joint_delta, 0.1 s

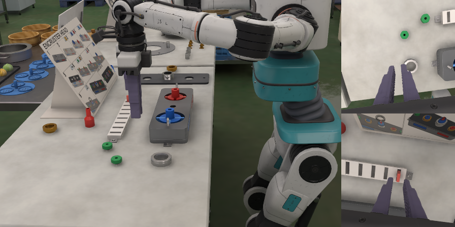R joints 88 8 -86 57 -94 92 -130, 570 -49 79, 0 0 -100, 0 -100 0, 24. L joints 114 66 -104 93 100 -97 26, 461 400 174, 0 0 -100, 0 -100 0, 15. Torso joints 361. Base. Camera 249 1441 633, 11 -91 -41, -99 -10 -4

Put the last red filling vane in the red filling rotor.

R480500491499490479500500 B500500500
